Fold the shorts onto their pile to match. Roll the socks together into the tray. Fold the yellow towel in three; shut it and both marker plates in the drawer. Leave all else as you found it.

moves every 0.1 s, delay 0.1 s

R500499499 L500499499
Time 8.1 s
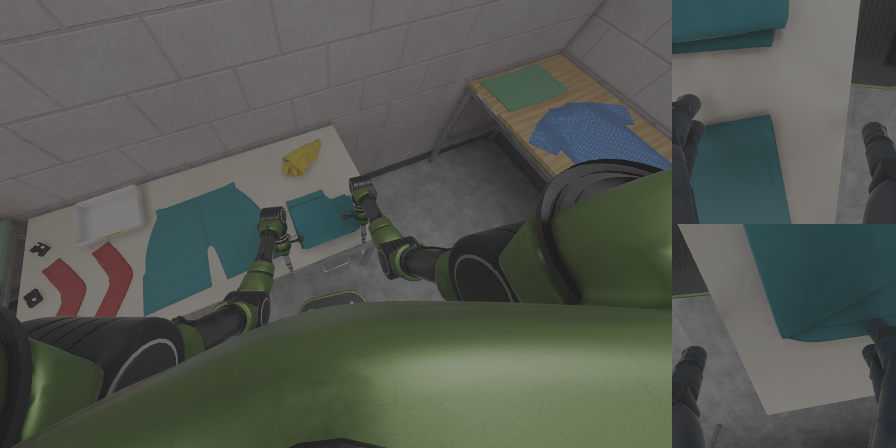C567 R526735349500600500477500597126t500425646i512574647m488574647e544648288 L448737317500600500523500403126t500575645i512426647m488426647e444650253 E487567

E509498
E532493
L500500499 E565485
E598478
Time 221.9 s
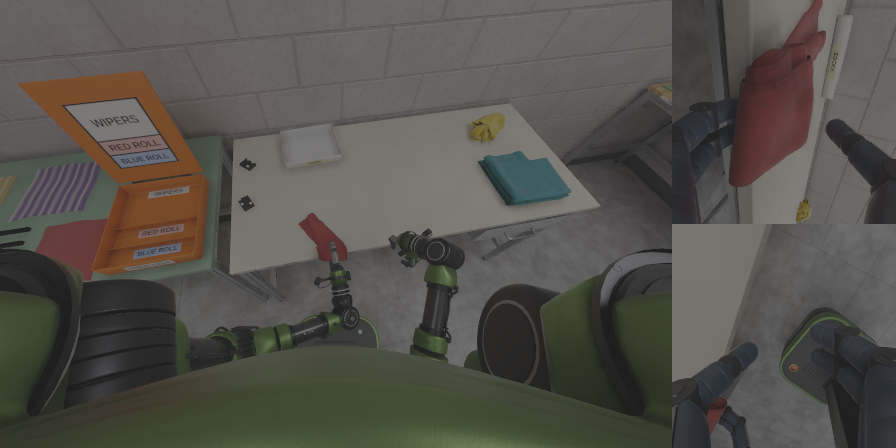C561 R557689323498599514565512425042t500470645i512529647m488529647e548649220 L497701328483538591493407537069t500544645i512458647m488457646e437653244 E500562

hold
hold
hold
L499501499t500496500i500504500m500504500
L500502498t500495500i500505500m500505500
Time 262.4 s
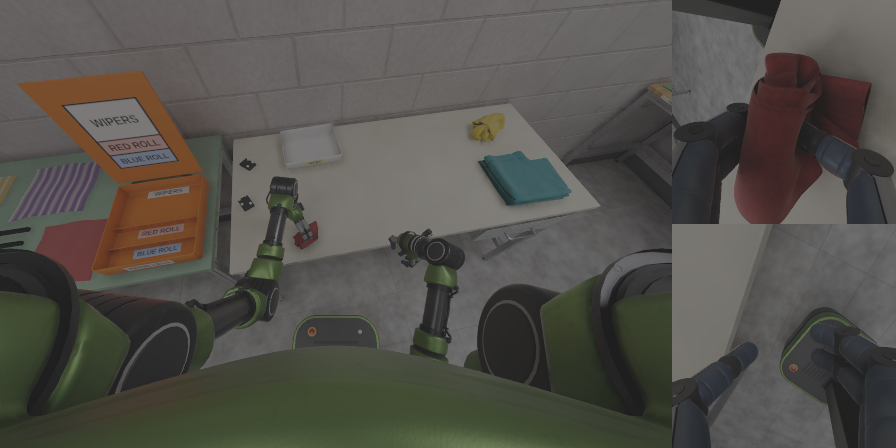C561 R557689322498599514565512425042t500470645i512529647m488529647e548649219 L470700344539574445457567560009t500510641i512484646m488484646e448648278 E500562

L494503507484498488500
L494504507484498488500
L494504506485499489500i500523489
L496502504490499493500t500480490
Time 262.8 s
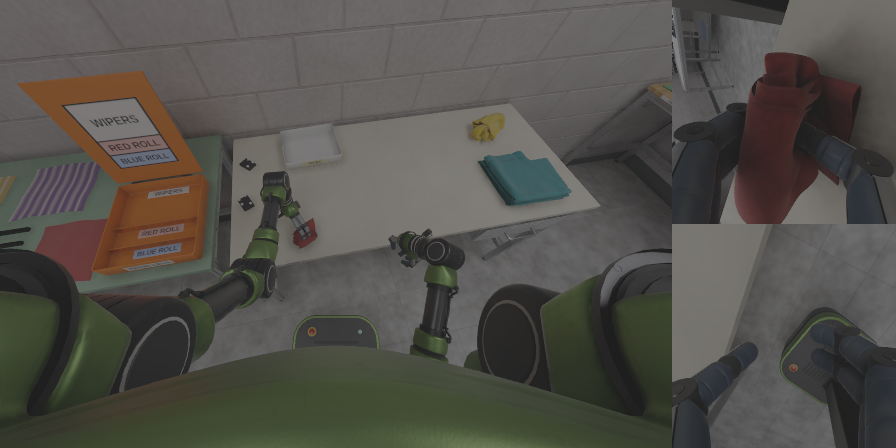C561 R558689322498599514565512425042t500470645i512529647m488529647e548649219 L468701347551553432468585542009t500510641i512484647m488484646e445642291 E500562

L498500502495500497500
Lm500521490
L500499499500500500500
hold
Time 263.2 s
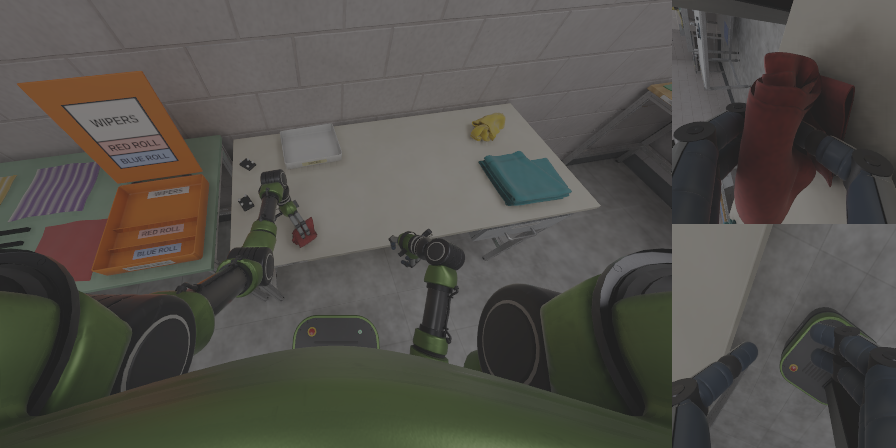C561 R557689322498599514565512425042t500470645i512529647m488529647e548649219 L468701347552550431470586540009t500509641i512484647m488484646e445640294 E500562

hold
hold
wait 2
L500498499t500482492i500522490m500520491
Lt500494498i500511495m500510496
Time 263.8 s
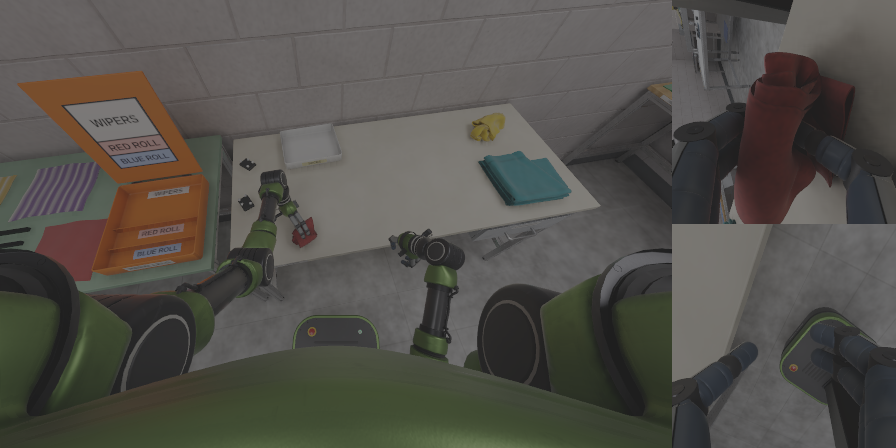C561 R557689322498599514565512425042t500470645i512529647m488529647e548649219 L468701347552550431469586540009t500509641i512483647m488483646e445641294 E500562

L500497499t500512503i500495498m500495499
L500497499t500520504i500488499m500488500
L500497499t500520504i500487500m500487500
L500497499t500516503
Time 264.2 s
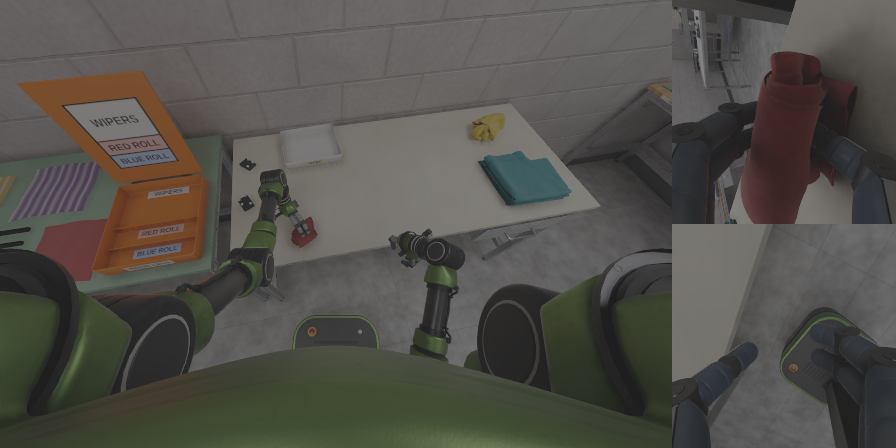C561 R557689322498599514565512425042t500470645i512529647m488529647e548649219 L468700347552550431469586540035t500526645i512474646m488474646e445641294 E500562

L500497499t500509501i500496500m500497500
L500498499i500500501
L500498500t500506500i500501500
L500498500
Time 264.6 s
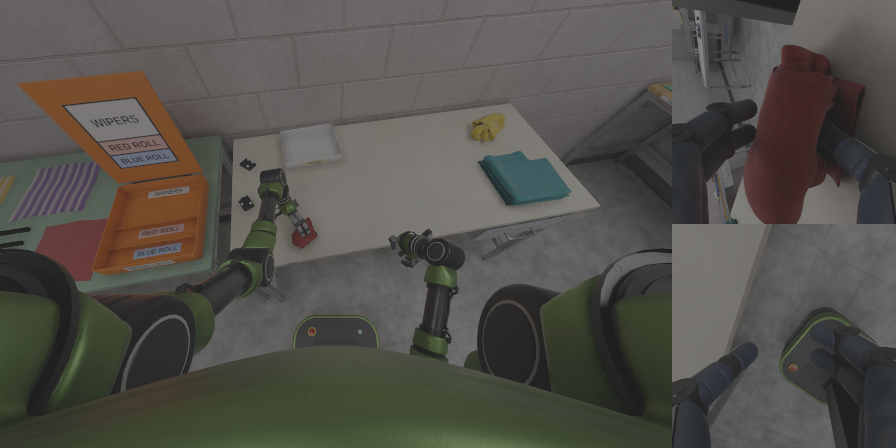C561 R557689322498599514565512425042t500470645i512529647m488529647e548649219 L468699347552550431470586540043t500530645i512471647m488470646e445641294 E500562

Lt500505501
Lt500502500
Lt500495499i500504499m500504499
Lt500489498i500508499m500508499
Lt500487497i500510498m500510498
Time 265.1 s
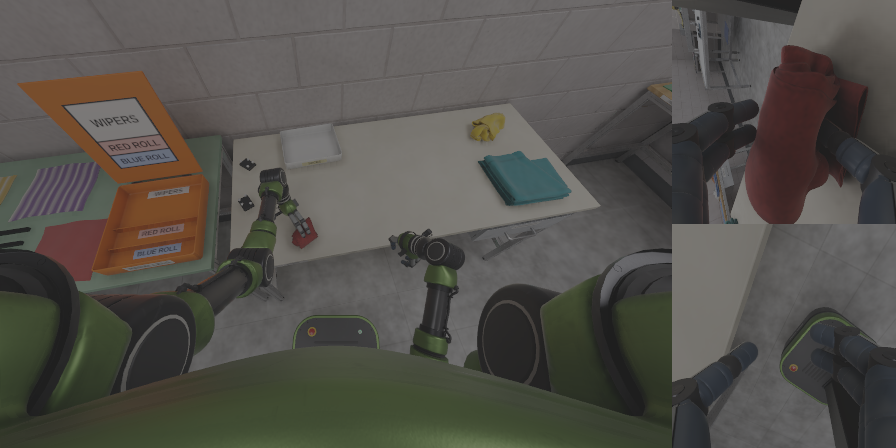C561 R557689322498599514565512425042t500470645i512529647m488529647e548649219 L468699347552550431469586540039t500529645i512473646m488472646e445641294 E500562

Lt500491498i500507499m500507499
Lt500496500
Lt500500501i500501501m500501501
Lt500501501i500500501m500500501
Lt500501501
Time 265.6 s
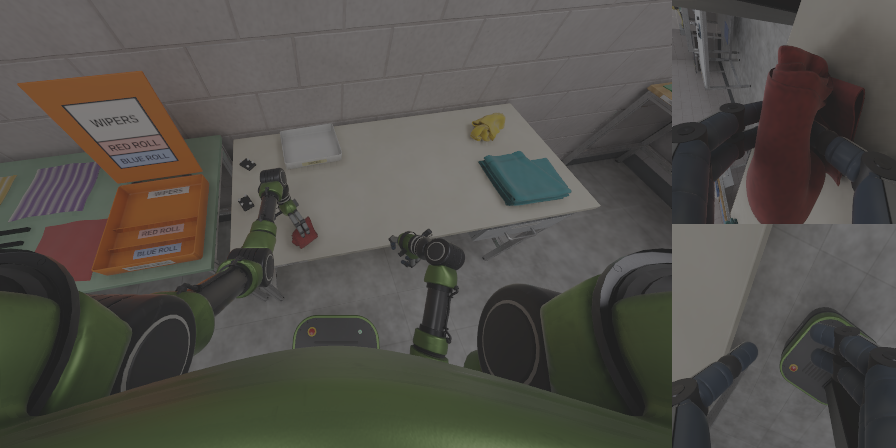C561 R557689322498599514565512425042t500470645i512529647m488529647e548649219 L468699347552550431469586540024t500521644i512480646m488479646e445641293 E500562

Lt500501501
L496499503t500501501
L491500510
L487500516501499500500
L486499517
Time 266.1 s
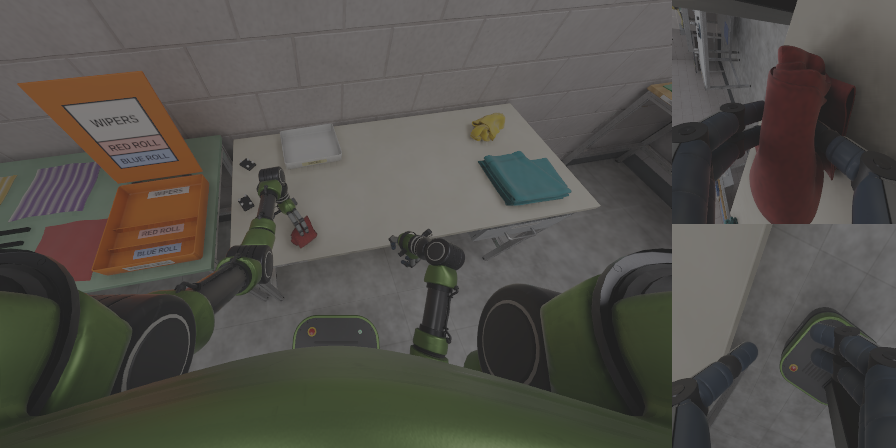C561 R557689322498599514565512425042t500470645i512529647m488529647e548649219 L465699350552550431469586540026t500522645i512480646m488479646e444639297 E500562

L486495517504499502500i500500501m500500501
L486490517508500505500
L489489513508500506500
hold
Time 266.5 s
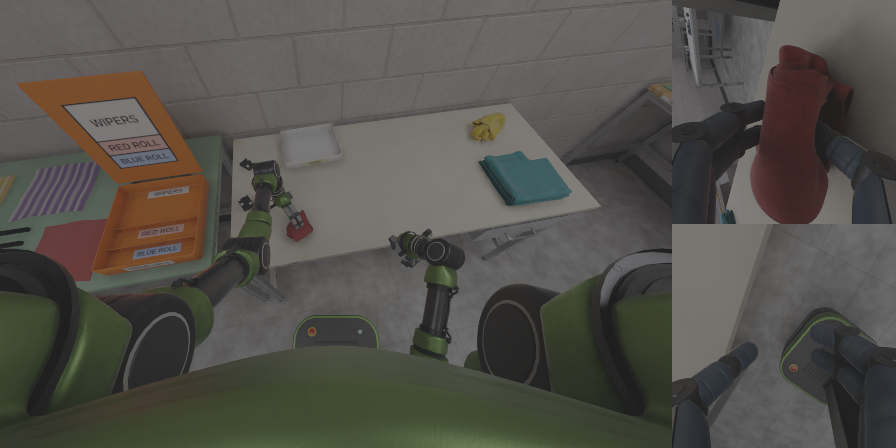C561 R558689322498599514565512425042t500470645i512529647m488529647e548649219 L460697357550557435466582546026t500522645i512480647m488479647e443637299 E500562

hold
L500499500
hold
hold
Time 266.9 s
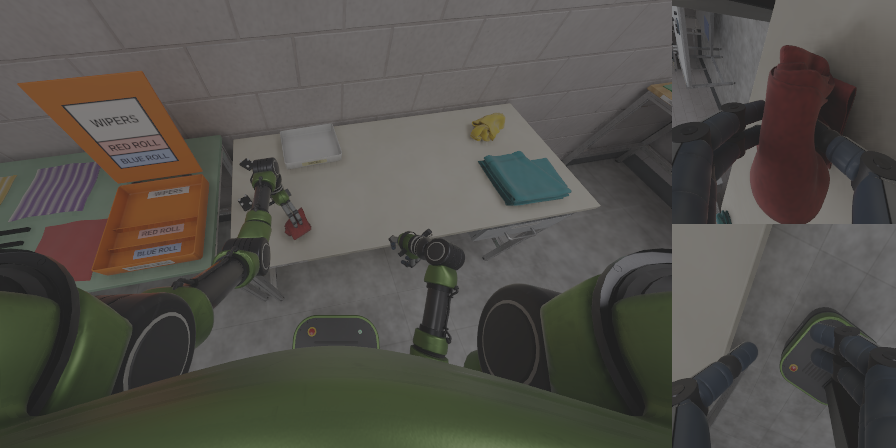C561 R558689322498599514565512425042t500470645i512529647m488529647e548649219 L460696357550559436464581547026t500522645i512480647m488479647e443637299 E500562

L500498499501500501500
L500494500505501504500t500503500i500497500m500497500
L501489500510501508500t500516501i500484501m500484501
L502486499514501511500t500527501i500472500m500472500
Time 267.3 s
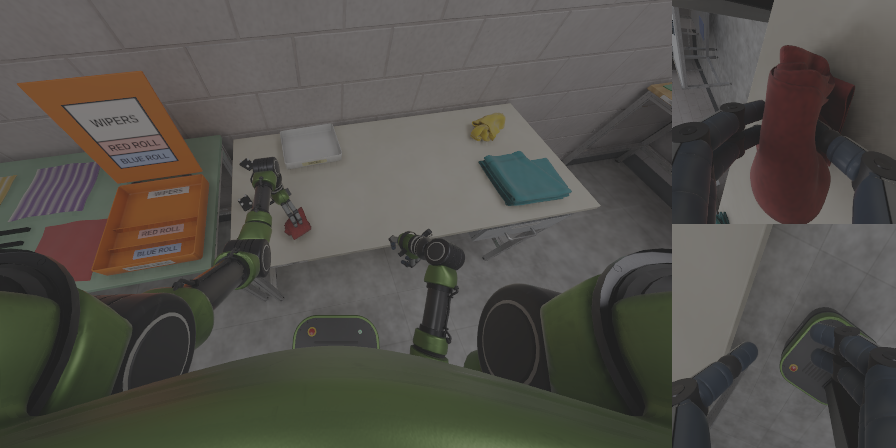C561 R558689322498599514565512425042t500470645i512529647m488529647e548649219 L460694358545566440460575553044t500532646i512471648m488470648e444639297 E500562

L503484496516500512500t500527500i500472500m500472500
L504484493517500512500i500481499m500482499
L505485492517500512500
L506487491516500512500m500497499
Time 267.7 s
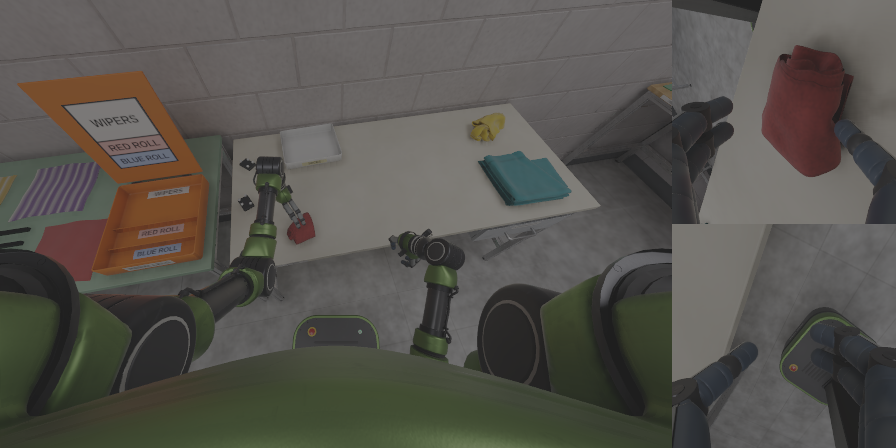C561 R557689322498599514565512425042t500470645i512529647m488529647e548649219 L461689357535582454451558565088t500553646i512449647m488448647e447645285 E500562

L506488491516500512500
L507491491516500512500
L506494491516500512500
L507497490516500512500
